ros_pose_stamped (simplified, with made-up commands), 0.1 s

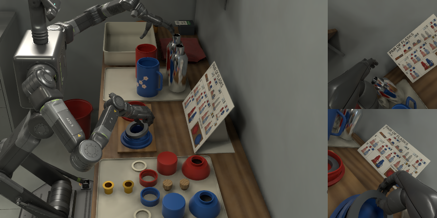R 438 -78 94, 26 12 -96, 90 32 29, 8, tips 16 34 124, 24 56 125, 6 58 125, -10 43 56, -22 42 51. L 515 286 369, 17 -2 -99, -98 8 -17, 96, tips 15 33 109, 21 -127 110, 3 -128 111, -13 -128 107, -30 -122 87. Base. Camera 341 -1527 1181, 10 82 -57, 99 -10 4
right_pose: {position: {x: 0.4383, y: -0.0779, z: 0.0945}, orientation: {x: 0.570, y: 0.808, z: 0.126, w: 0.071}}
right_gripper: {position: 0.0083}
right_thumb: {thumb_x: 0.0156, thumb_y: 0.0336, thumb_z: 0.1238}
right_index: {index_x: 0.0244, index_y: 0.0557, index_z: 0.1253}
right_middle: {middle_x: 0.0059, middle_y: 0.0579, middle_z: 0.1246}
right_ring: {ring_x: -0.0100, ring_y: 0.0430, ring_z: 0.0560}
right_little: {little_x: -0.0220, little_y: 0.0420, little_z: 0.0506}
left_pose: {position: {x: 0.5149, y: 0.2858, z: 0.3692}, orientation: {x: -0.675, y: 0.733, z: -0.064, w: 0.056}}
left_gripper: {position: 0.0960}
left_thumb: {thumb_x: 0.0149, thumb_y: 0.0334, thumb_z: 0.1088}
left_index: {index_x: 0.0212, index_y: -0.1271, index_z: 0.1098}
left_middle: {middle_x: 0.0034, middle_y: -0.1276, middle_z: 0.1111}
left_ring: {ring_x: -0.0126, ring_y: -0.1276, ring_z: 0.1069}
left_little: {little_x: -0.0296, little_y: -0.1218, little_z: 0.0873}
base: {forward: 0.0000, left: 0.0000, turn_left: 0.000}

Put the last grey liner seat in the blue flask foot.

right_pose: {position: {x: 0.4374, y: -0.0783, z: 0.0803}, orientation: {x: 0.570, y: 0.808, z: 0.129, w: 0.072}}
right_gripper: {position: 0.0000}
right_thumb: {thumb_x: 0.0182, thumb_y: 0.0546, thumb_z: 0.1158}
right_index: {index_x: 0.0216, index_y: 0.0444, index_z: 0.1208}
right_middle: {middle_x: 0.0053, middle_y: 0.0496, middle_z: 0.1206}
right_ring: {ring_x: -0.0102, ring_y: 0.0429, ring_z: 0.0559}
right_little: {little_x: -0.0215, little_y: 0.0416, little_z: 0.0509}
left_pose: {position: {x: 0.5149, y: 0.2858, z: 0.3693}, orientation: {x: -0.675, y: 0.733, z: -0.063, w: 0.057}}
left_thumb: {thumb_x: 0.0153, thumb_y: 0.0335, thumb_z: 0.1095}
left_index: {index_x: 0.0211, index_y: -0.1271, index_z: 0.1092}
left_middle: {middle_x: 0.0035, middle_y: -0.1274, middle_z: 0.1117}
left_ring: {ring_x: -0.0125, ring_y: -0.1277, ring_z: 0.1068}
left_little: {little_x: -0.0298, little_y: -0.1225, little_z: 0.0859}
